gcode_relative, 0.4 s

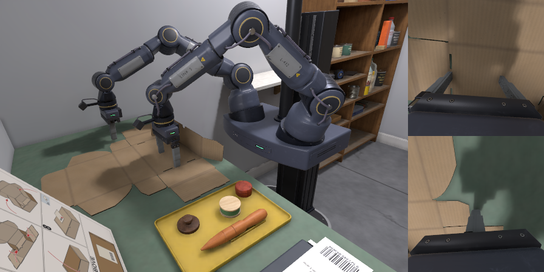R 615 -332 803, 5 0 -100, 2 -100 0, 0. L 501 -51 795, 1 0 -100, 2 -100 0, 110. Base. Camera 767 625 1205, -47 -77 -43, -83 55 -6

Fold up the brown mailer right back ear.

T1 G91 G1 X-3.8 Y1.1 Z-6.1 A0.0 B0.0 C-0.2 S0.0
T2 G91 G1 X0.0 Y0.0 Z0.0 A0.0 B0.0 C0.0 S110.0
